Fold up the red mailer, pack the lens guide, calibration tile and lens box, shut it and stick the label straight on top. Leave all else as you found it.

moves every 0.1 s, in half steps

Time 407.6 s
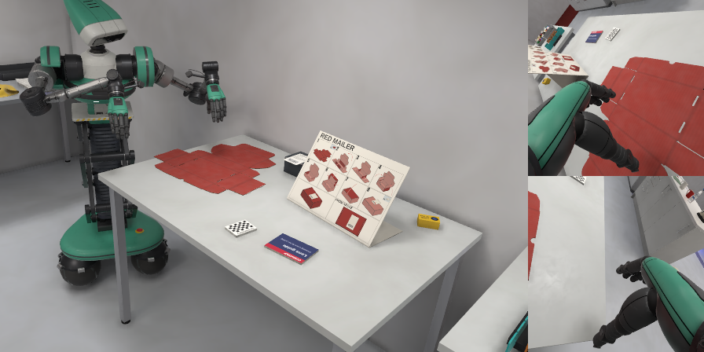C525 R365666703500600500534500406096t515488623i521606624m504606625r487607622l472604602e276643713 L450661755500600500466500594096t515512623i521394624m504394625r487393622l472396602e425660844

hold
R500506500e496488492 L500506500e499512494
R500522500e491476481 L500522500e498534486
R500542497502500501500e490482476 L501540498502500501500e497558480
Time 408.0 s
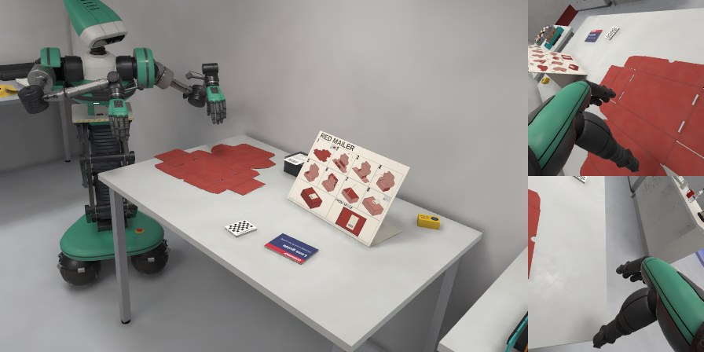C525 R365669703500600500534500406096t515488623i521606624m504606625r487607622l472604602e275640711 L450664755500600501466499594096t515512623i521394624m504394625r487393622l472396602e425663843

R500554497e493494475 L501552498e494570478
R501556498e496502478 L500556497e491572481
R500546500e497506480 L500548500e494566484
R499534502e500508483 L499536502e498558482
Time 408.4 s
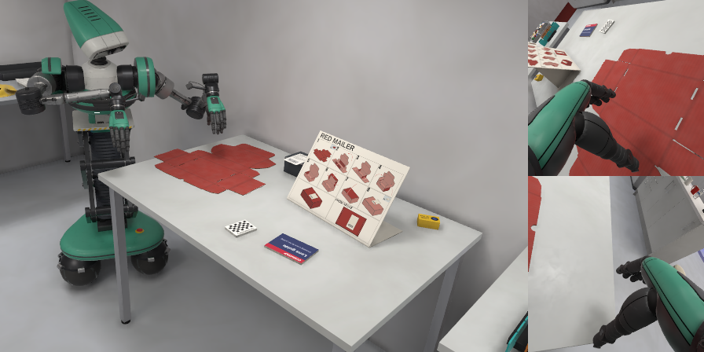C525 R365681702499600501534501406096t515488623i521606624m504606625r487607622l472604602e274640706 L450675754499600501466499594096t515512623i521394624m504394625r487393622l472396602e423678839

R498518503e502504484 L498522503498500499500e505550479
R499504502498500499500e501490491 L499504502e503530485
R499496502
hold
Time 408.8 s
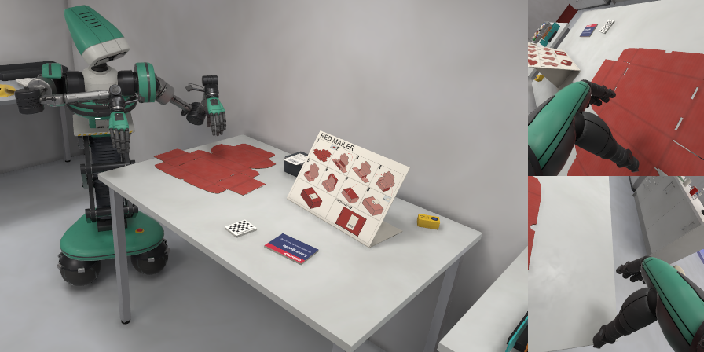C525 R365682703500600500534500406096t515488623i521606624m504606625r487607622l472604602e273640704 L450676754500600500466500594096t515512623i521394624m504394625r487393622l472396602e424685836

hold
hold
B500499501
B502495505
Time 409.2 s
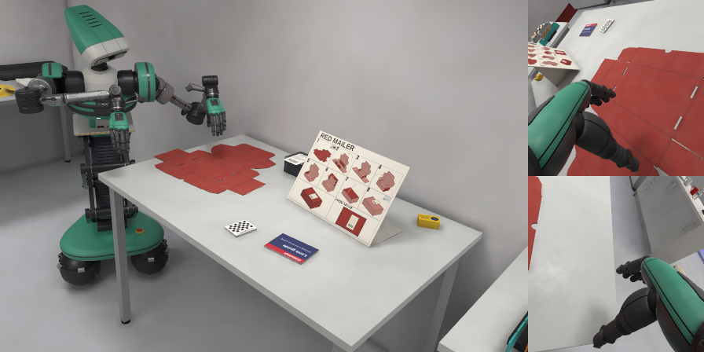C525 R365682703500600500534500406096t515488623i521606624m504606625r487607622l472604602e273640704 L450677755500600500466500594096t515512623i521394624m504394625r487393622l472396602e423684836

L499500502 B504488513
B506479522
B508471530
B511464538
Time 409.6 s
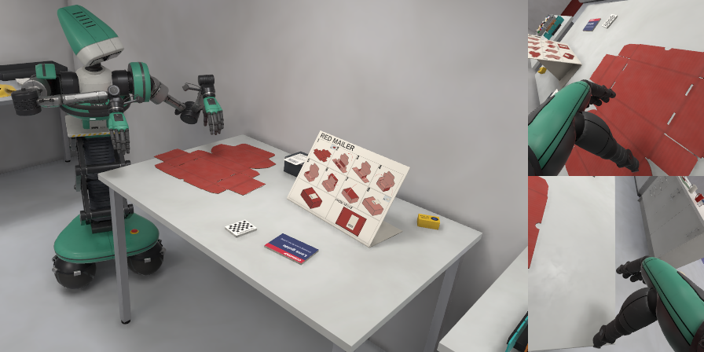C525 R364682701500600500541500409096t515488623i521606624m504606625r487607622l472604602e273640697 L446677759500600500459500591096t515512623i521394624m504394625r487393622l472396602e415685838

B514458546
B516451553
B518446559
B520441564
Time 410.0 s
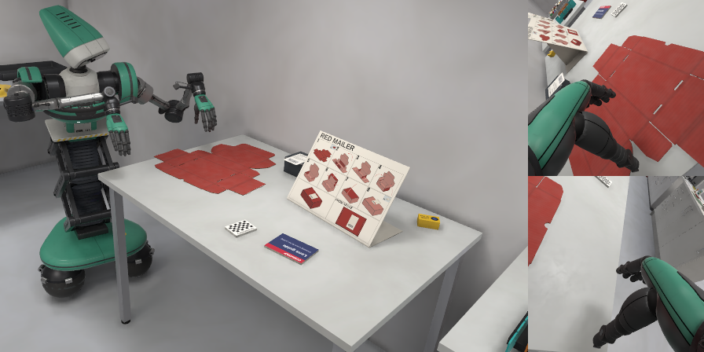C525 R364682697500600500555500416096t515488623i521606624m504606625r487607622l472604602e275640680 L436677767500600500445500584096t515512623i521394624m504394625r487393622l472396602e394685840

B522437568
B523434571
B524432573
B524431574
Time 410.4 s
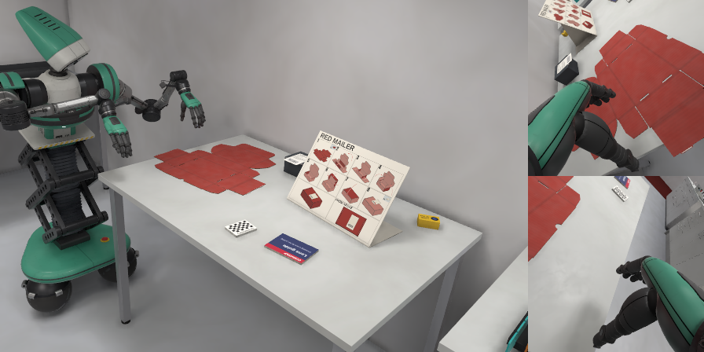C525 R365682691500600500571500429096t515488623i521606624m504606625r487607622l472604602e281640656 L420677775500600500429500570096t515512623i521394624m504394625r487393622l472396602e365685837

B524431575
B524432574
B523433572
B522436569
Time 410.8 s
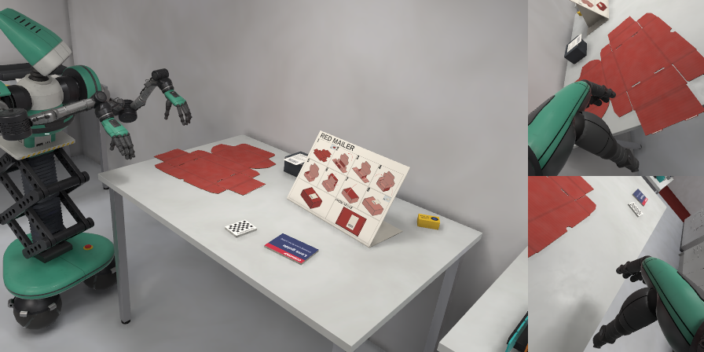C525 R367682686500600500584500446096t515488623i521606624m504606625r487607622l472604602e292640634 L403677779500600500416500554096t515512623i521394624m504394625r487393622l472396602e335685828

B520439565
B519444560
B517449555
B515455548
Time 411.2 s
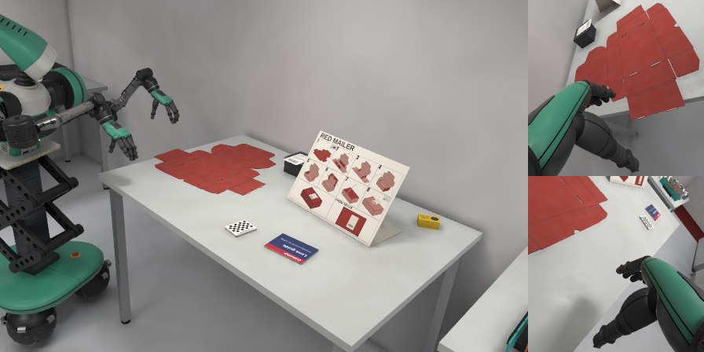C525 R369682681500600500592500461096t515488623i521606624m504606625r487607622l472604602e305640617 L389677780500600500408500538096t515512623i521394624m504394625r487393622l472396602e313685816

B512462541
B509469533
B507477525
B505485517
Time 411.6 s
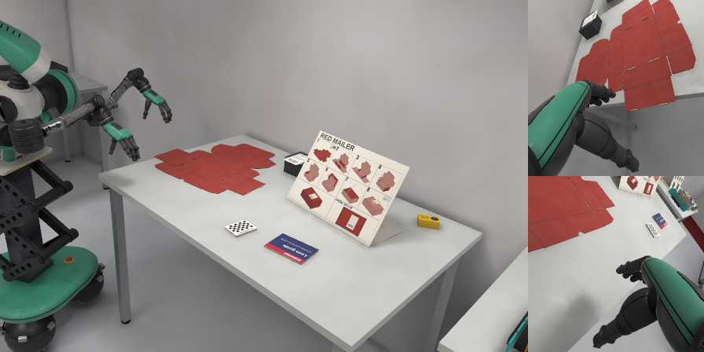C525 R371682680500600500595500469096t515488623i521606624m504606625r487607622l472604602e314640609 L382677779500600500405500531096t515512623i521394624m504394625r487393622l472396602e301685808

B502492508
B501495505
B504493508
B508486516
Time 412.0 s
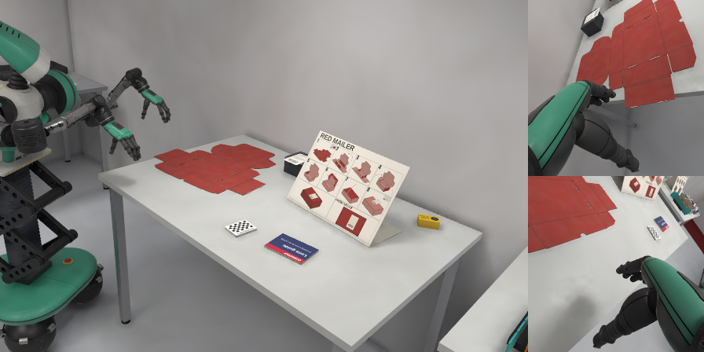C525 R372682680500600500596500472096t515488623i521606624m504606625r487607622l472604602e317640607 L380677780500600500404500528096t515512623i521394624m504394625r487393622l472396602e299685806

B512479524
B516472531
B519466538
B522461545
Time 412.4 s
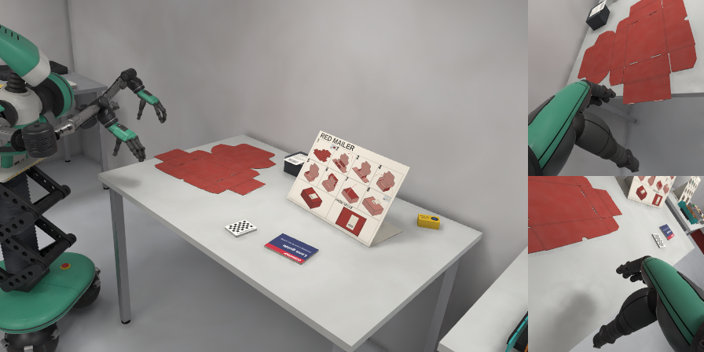C525 R377682678500600500598500482096t515488623i521606624m504606625r487607622l472604602e328640600 L375677778500600500402500518096t515512623i521394624m504394625r487393622l472396602e293685797

B526456552
B529452557
B531447562
B534444565
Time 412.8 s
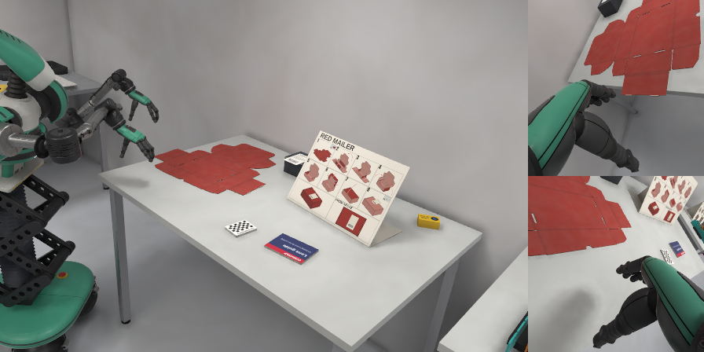C525 R385682676500600500600500499096t515488623i521606624m504606625r487607622l472604602e349640592 L367677774500600500400500501096t515512623i521394624m504394625r487393622l472396602e283685780

B536441569
B537439572
B538437574
B539437574
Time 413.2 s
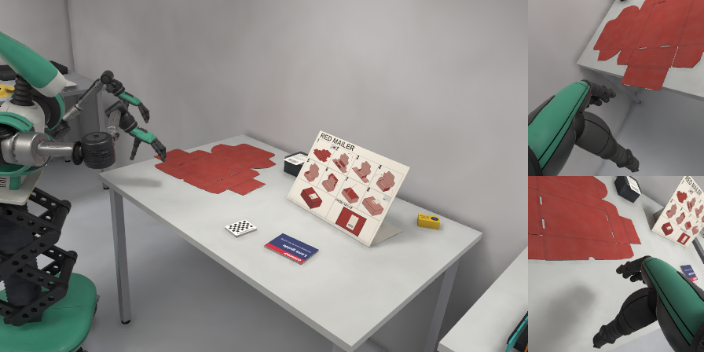C525 R396682676500600500598500520096t515488623i521606624m504606625r487607622l472604602e378640586 L357677768500600500402500480096t515512623i521394624m504394625r487393622l472396602e274685756

B539437574
B538437573
B537438572
B536441570
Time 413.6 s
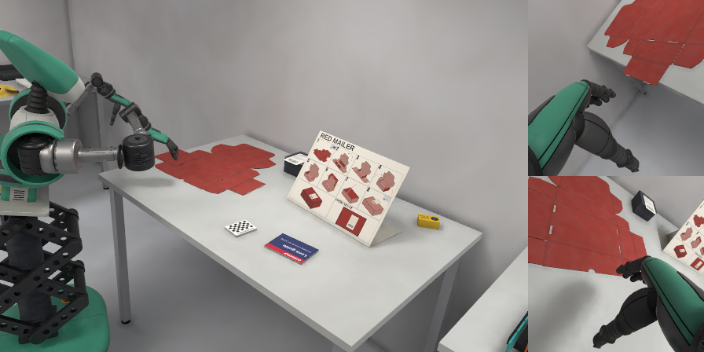C525 R408682678500600500592500540096t515488623i521606624m504606625r487607622l472604602e409640587 L350677760500600500409500460096t515512623i521394624m504394625r487393622l472396602e271685731

B534443566
B532447562
B529451558
B527455552
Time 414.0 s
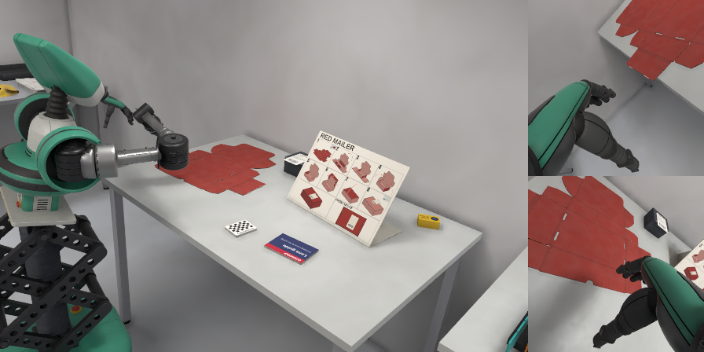C525 R416682682500600500583500556096t515488623i521606624m504606625r487607622l472604602e435640593 L345677752500600500417500444096t515512623i521394624m504394625r487393622l472396602e272685709

B523460546
B520466540
B516471533
B512477525
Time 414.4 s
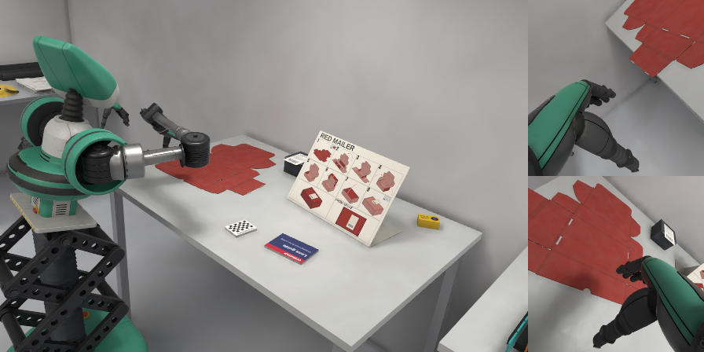C525 R422682685500600500576500565096t515488623i521606624m504606625r487607622l472604602e451640599 L343677747500600500424500435096t515512623i521394624m504394625r487393622l472396602e276685694

B508484517
B505492510
hold
hold
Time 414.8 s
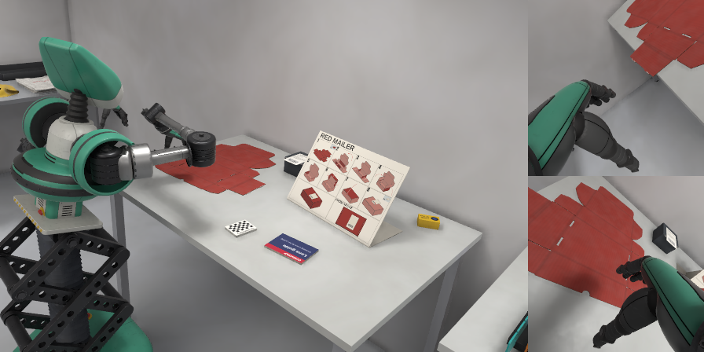C525 R422682686500600500575500567096t515488623i521606624m504606625r487607622l472604602e455640601 L342677746500600500426500433096t515512623i521394624m504394625r487393622l472396602e277685691

hold
hold
hold
hold
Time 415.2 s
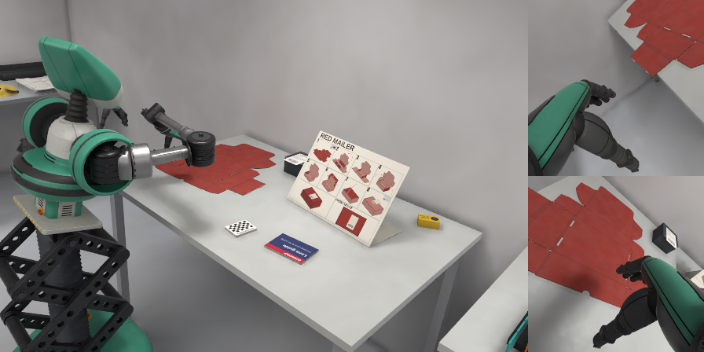C525 R422682686500600500575500567096t515488623i521606624m504606625r487607622l472604602e455640601 L342677746500600500425500433096t515512623i521394624m504394625r487393622l472396602e277685691

hold
hold
B504500504
B512499512
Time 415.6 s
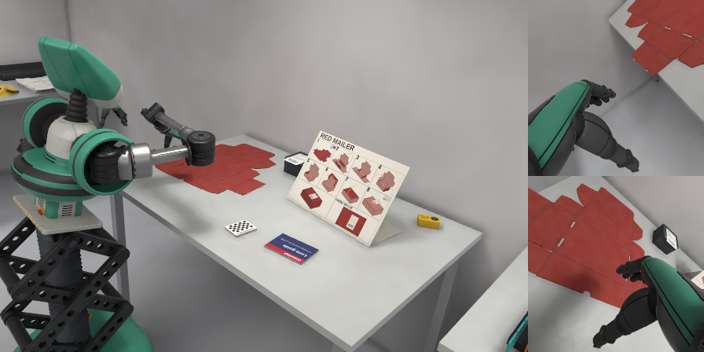C525 R422682687500600500574500567096t515488623i521606624m504606625r487607622l472604602e455640602 L341676746500600500426500433096t515512623i521394624m504394625r487393622l472396602e277685691

B522498521
B529498527
B533498531
B533498532
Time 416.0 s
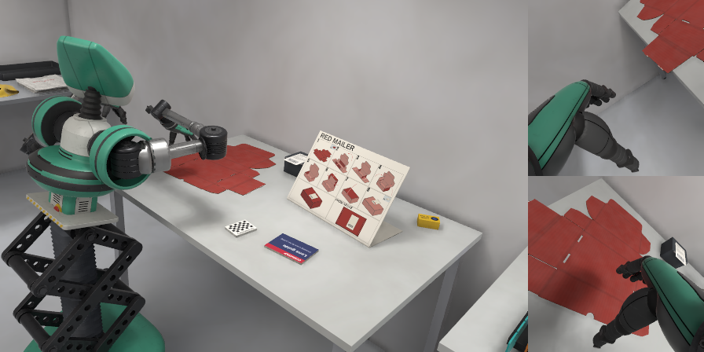C525 R424682701500600500568500573096t515488623i521606624m504606625r487607622l472604602e463640617 L339677754500600500432499427096t515512623i521394624m504394625r487393622l472396602e279685693

B531498531
B526499526
B519499518
B509500509
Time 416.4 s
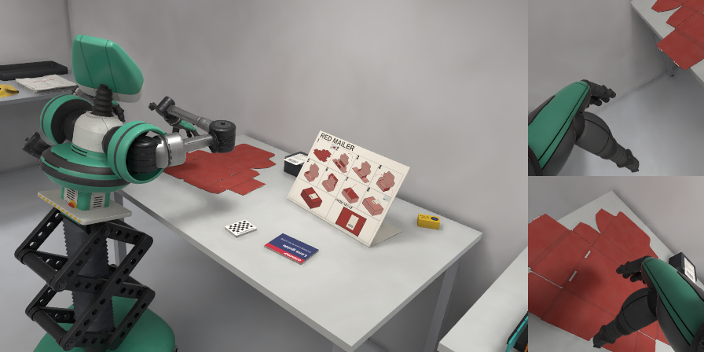C525 R425682713500600500564500577096t515488623i521606624m504606625r487607622l472604602e470640633 L336677760500600499437499423096t515512623i521394624m504394625r487393622l472396602e280685695

hold
hold
hold
hold
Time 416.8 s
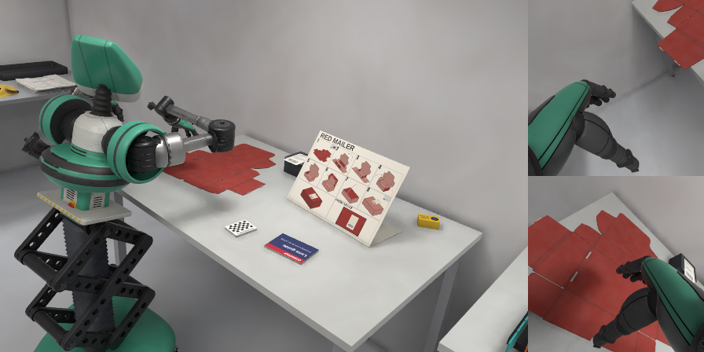C525 R424682713500600500563500577096t515488623i521606624m504606625r487607622l472604602e470640634 L335677759500600500437500422096t515512623i521394624m504394625r487393622l472396602e280684695

hold
hold
hold
hold
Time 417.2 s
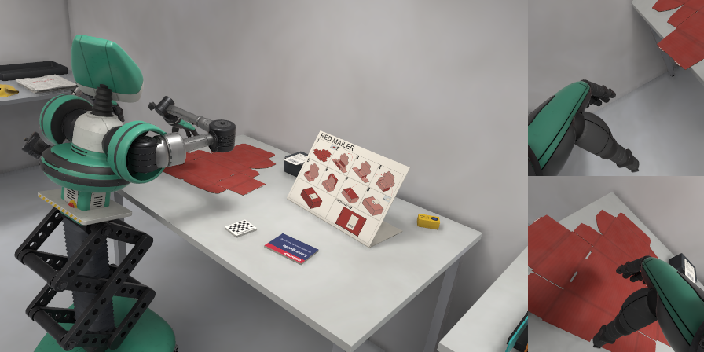C525 R424682713500600500563500577096t515488623i521606624m504606625r487607622l472604602e470640634 L336677760500600500437500423096t515512623i521394624m504394625r487393622l472396602e280685695

Li499500500m500504500
Li498500500m500524497r500516501l500505502
Li496500500m501550480r500543492l502529507
Li495500500m502554456r502562465l506557491
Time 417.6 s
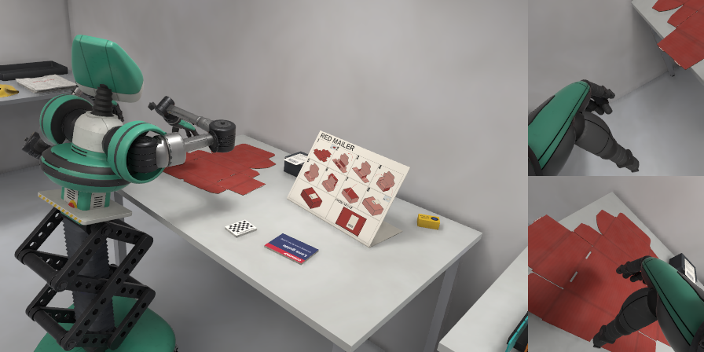C525 R424682713500600500563500577096t515488623i521606624m504606625r487607622l472604602e470640634 L336677760500600500437500423083t515512623i518395624m505435613r487427618l473416608e280685695

Lm502533457r503547448l507557463
Lm501511475l504531455
Lm500502493r501503481l501507468
Lm500501495l500500490
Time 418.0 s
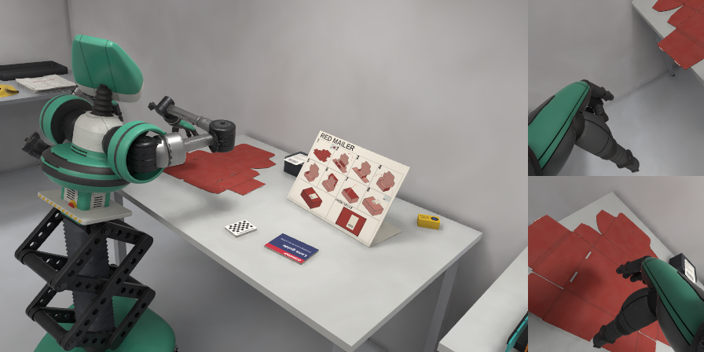C525 R424682713500600500563500577096t515488623i521606624m504606625r487607622l472604602e470640634 L336677760500600500437500423071t515512623i515396624m506456578r490461570l478461562e280685695

Lr500499496l501500496
Ri499500500m500496500
Ri497500500m500476497r500484501l500495502 Lr500500498
Ri496500500m501450480r500456492l502471507 Lr500500499
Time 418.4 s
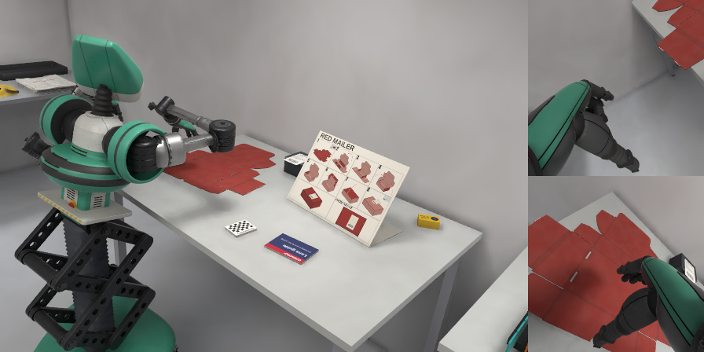C525 R424682713500600500563500577095t515488623i519606624m504589624r487596623l472600604e470640634 L336677760500600500437500423071t515512623i515396624m506456574r490460567l479461560e280685695

Ri495500500m502446456r502439465l506443491
Rm502467457r503454448l507443463
Rm501489475l504469455
Rm500498493l501493468
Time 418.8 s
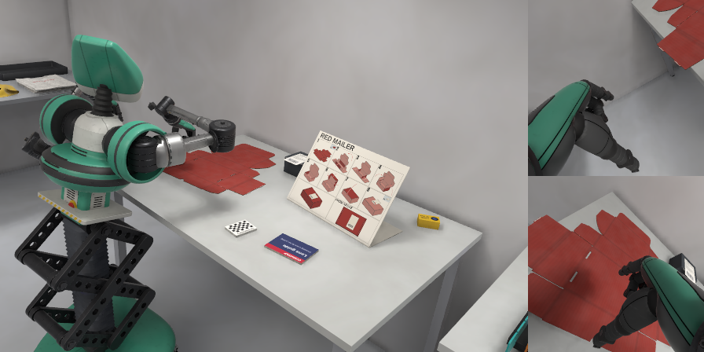C525 R424682713500600500563500577072t515488623i515605624m506544579r490540572l478538567e470640634 L336677760500600500437500423071t515512623i515396624m506456574r490460566l479461560e280685695

Rm500499495l500500490
Rr500501496l501500496
Rr500501496
hold
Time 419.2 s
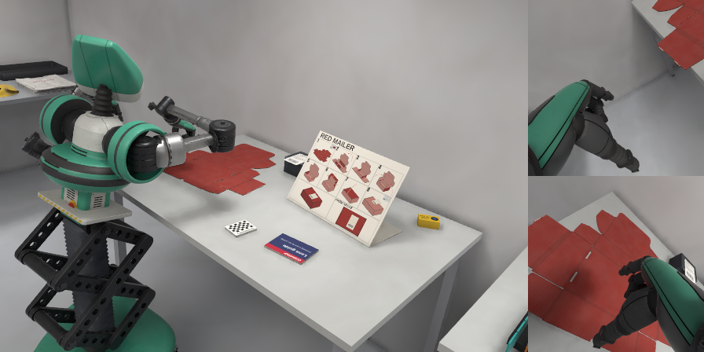C525 R424682713500600500563500577072t515488623i515605624m506544574r490540566l479539560e470640634 L336677760500600500437500423071t515512623i515396624m506456574r490460566l479461560e280685695

hold
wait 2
L504500501500502500500
L513502502500506497500
L525506503498510496500e510504510
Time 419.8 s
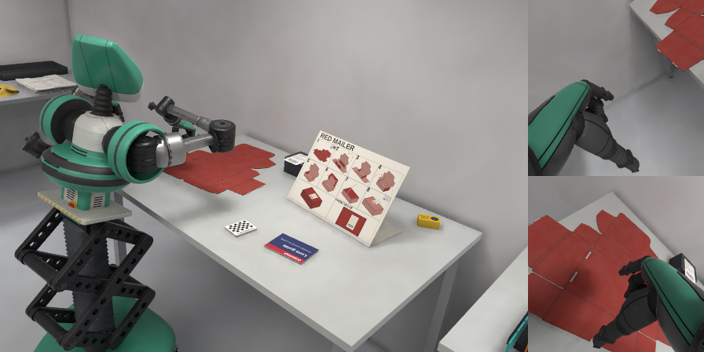C525 R424682713500600500563500577072t515488623i515605624m506544574r490540566l479539560e470640634 L337677760501600499435500424071t515512623i515396624m506456574r490460566l479461560e280684695

L536508504498516496500e517506514
L551508505497520493500e523506519
L564508504497526490500e525504523
L574510504498530489500e530504527
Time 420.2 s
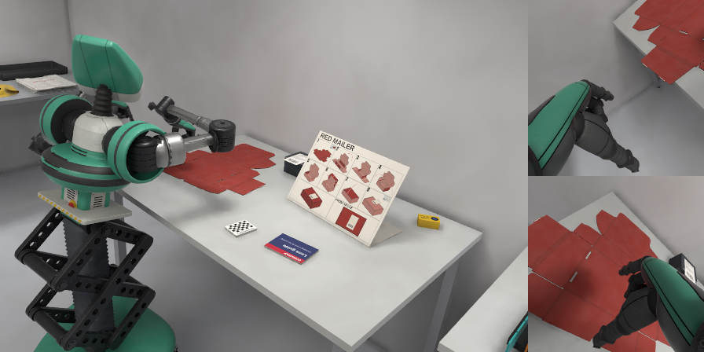C525 R424682713500600500563500577072t515488623i515605624m506544574r490540566l479539560e470640634 L347679761505600497425501434071t515512623i515396624m506456574r490460566l479461560e284685699

L585510502498534489500e535502530
L596508500499538487500e540500534
L603506498502540487500
L606504493502540487500
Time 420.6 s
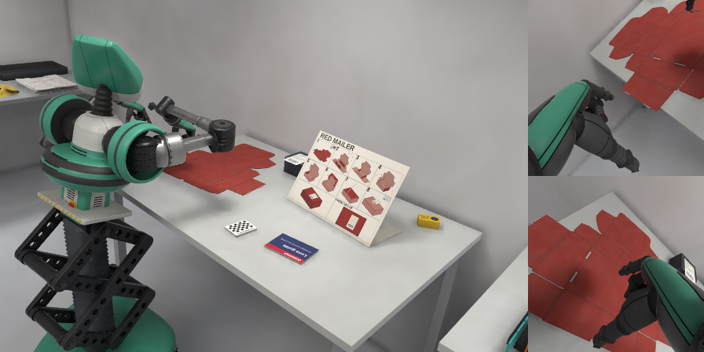C525 R424682713500600500563500577072t515488623i515605624m506544574r490540566l479539560e470640634 L370681760512599494409508460071t515512623i515396624m506456574r490460566l479461560e292684707

L610502488502542487500e547488541
L611500486504542488500e547482541
L608500484505540489500e548476539
L604498481507538490500e546470538
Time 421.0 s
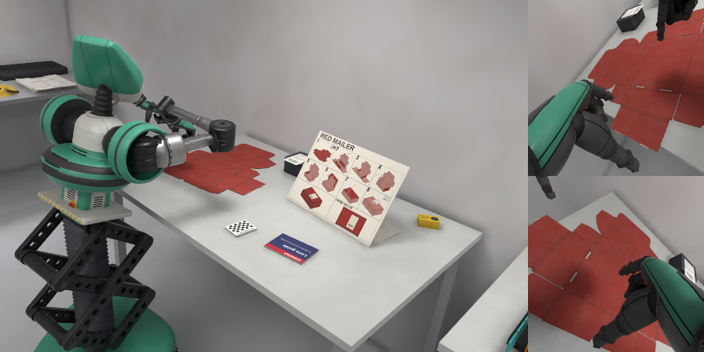C525 R424682713500600500563500577072t515488623i515605624m506544574r490540566l479539560e470640634 L393681757516598492402515489071t515512623i515396624m506456574r490460566l479461560e303681715

L599500482509536491500e545466537
L589502485509532494500e542462535
L581502490511528495500e539460531
L571502494512526497500e535456527
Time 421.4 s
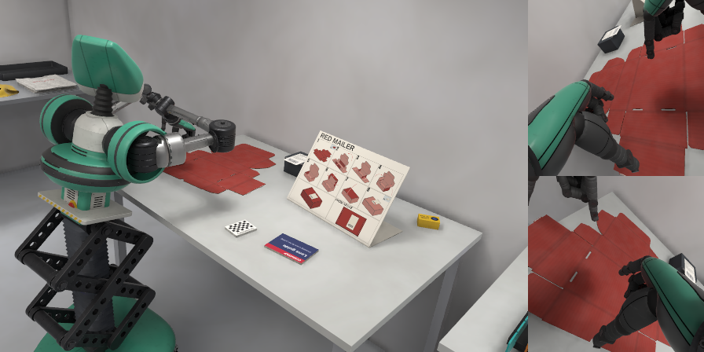C525 R424682713500600500563500577072t515488623i515605624m506544574r490540566l479539560e470640634 L411682754517598494402517512071t515512623i515396624m506456574r490460566l479461560e312673723

L560502499512522497500e531454525
L549504503513518499500e526454521
L540504509514514501500e522456518
L533502516514510501500e518458516
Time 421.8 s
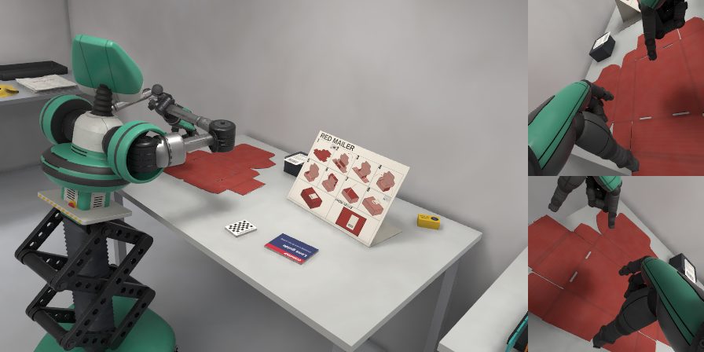C525 R424682713500600500563500577072t515488623i515605624m506544574r490540566l479539560e470640634 L420683755516599500405515525071t515512623i515396624m506456574r490460566l479461560e319663728

L523502519512508501500e518462513
L518502520512506501500e513466509
L512498521512504501500e508470506
L507498517509502501500e506474505
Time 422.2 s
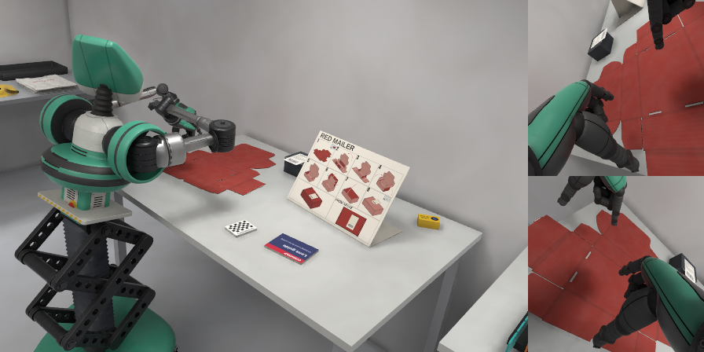C525 R424682713500600500563500577072t515488623i515605624m506544574r490540566l479539560e470640634 L424683760515598509406511531071t515512623i515396624m506456574r490460566l479461560e322656730

L505498513507502500500e505482504
L501498508e500488503
L501498506
hold
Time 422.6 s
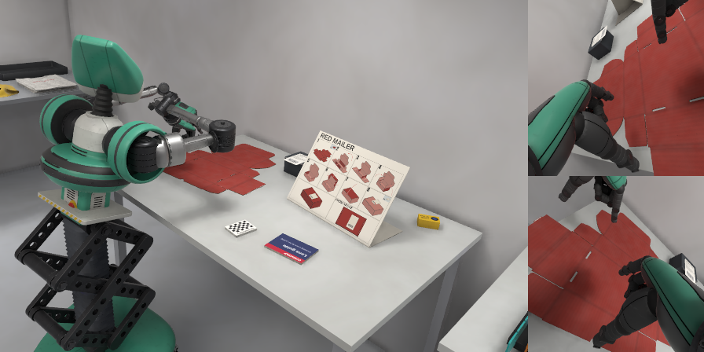C525 R424682713500600500563500577072t515488623i515605624m506544574r490540566l479539560e470640634 L425683762515598511406511532071t515512623i515396624m506456574r490460566l479461560e322653730

hold
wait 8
R498500499499500502500
R497504498499500504500
R491506496499502512500e504500495
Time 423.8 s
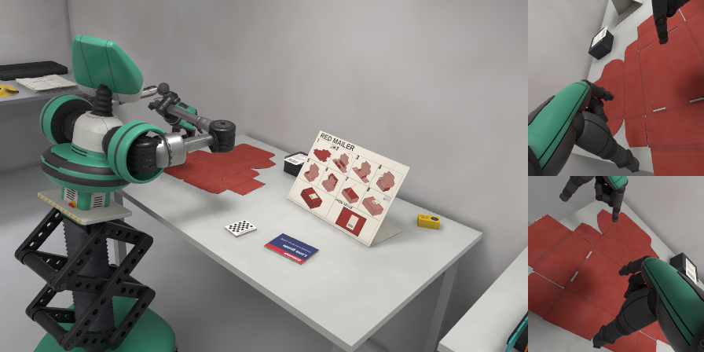C525 R424682713499600500563501577072t515488623i515605624m506544574r490540566l479539560e470640634 L425683762515598511406511532071t515512623i515396624m506456574r490460566l479461560e323653730

R485510494497504518500e505498494
R481512492495504524500e506498492
R478514489495506528500e508500489
R472512487494508535500e509500487
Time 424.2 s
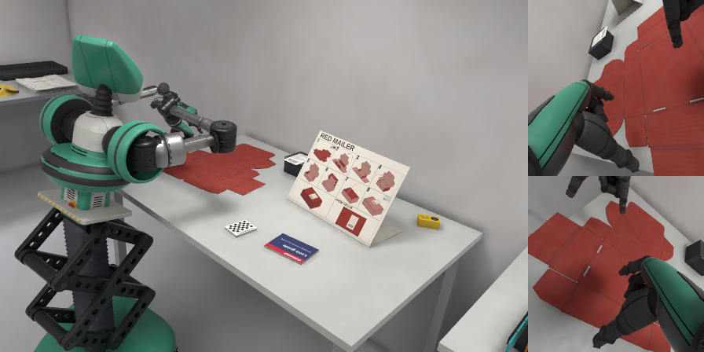C525 R419685711483598497565514575072t515488623i515605624m506544574r490540566l479539560e471640632 L425683762515598511406511532071t515512623i515396624m506456574r490460566l479461560e323653730

R463510486491510543500e511500485
R460506484489514549500e513500482
R457498484489518553500e514500481
R453490483487522559500e515500479
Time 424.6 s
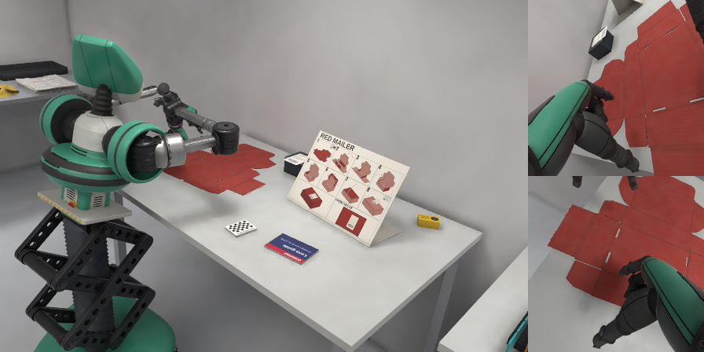C525 R410686708450587495563540567072t515488623i515605624m506544574r490540566l479539560e474640629 L425683762515598511406511532071t515512623i515396624m506456574r490460566l479461560e323653730

R452480485485528566500e516500474
R453466491481534570500e517500473
R456454496480538576500e515500472
R465442504477542580500e518502468
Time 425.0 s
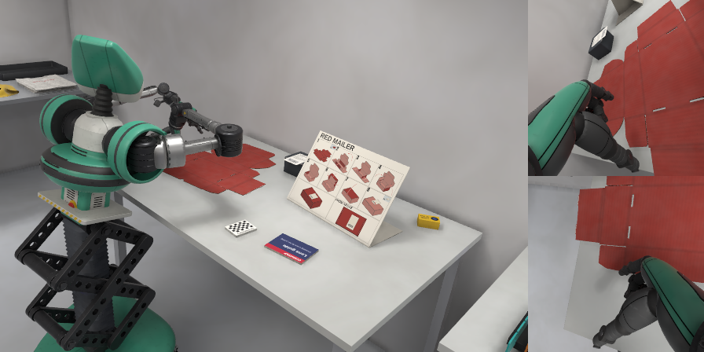C525 R398679706414551503547575546072t515488623i515605624m506544574r490540566l479539560e477640623 L425683762515598511406511532071t515512623i515396624m506456574r490460566l479461560e323653730

R478426514475548583500e517500466
R494416523470552587500e517502466
R514408532467556590500e517502463
R536408543465560593500e516504460
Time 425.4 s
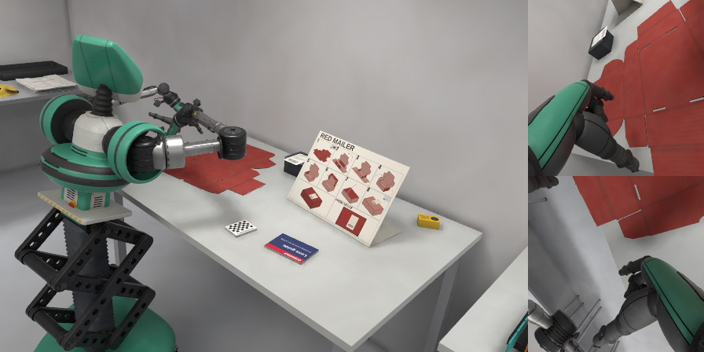C525 R396660712406497534504598518072t515488623i515605624m506544574r490540566l479539560e480640616 L425683762515598511406511532071t515512623i515396624m506456574r490460566l479461560e323653730

R560410550461564595500e515504462
R587418553459566598500e515506459
R614430555456566602500e514506456
R635448552454568602500e513504455 L500498500
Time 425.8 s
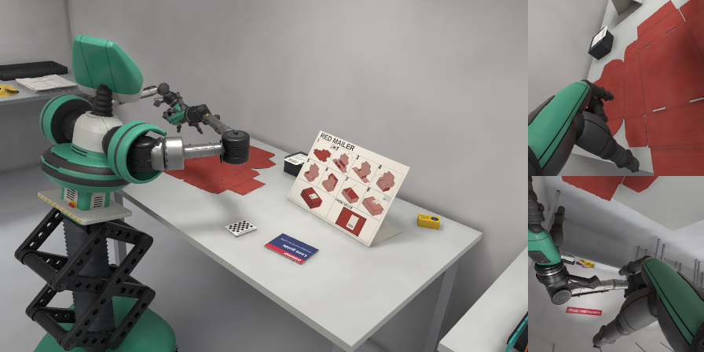C525 R411643723442462572449586504072t515488623i515605624m506544574r490540566l479539560e483640608 L425683762515598511406511532071t515512623i515396624m506456574r490460566l479461560e323653730

R651470544454568602500e510506458
R660490531456568602500e509506460
R661508520458566600500
R652520511462562594500
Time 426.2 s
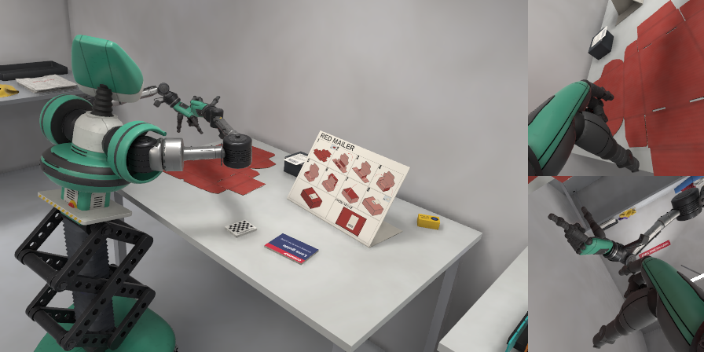C525 R450639732520479596407526525072t515488623i515605624m506544574r490540566l479539560e485640600 L425683762515598511406511532071t515512623i515396624m506456574r490460566l479461560e323653730

R637518505468558585500
R620516505474552575500e501510491
R603512505475546566500e499516504
R590520505475538559500e498522513
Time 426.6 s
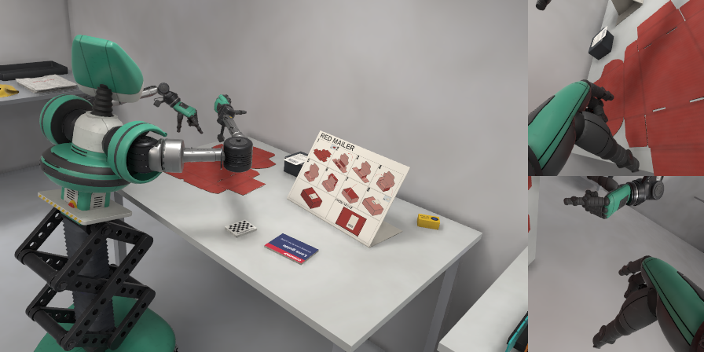C525 R477644733555519581420484558072t515488623i515605624m506544574r490540566l479539560e485642598 L425683762515598511406511532071t515512623i515396624m506456574r490460566l479461560e323653730

R575526502474532553500e497524518
R561536497473526552500e496524519
R546540491471520551500e496522516
R532544486471514548500e495520514
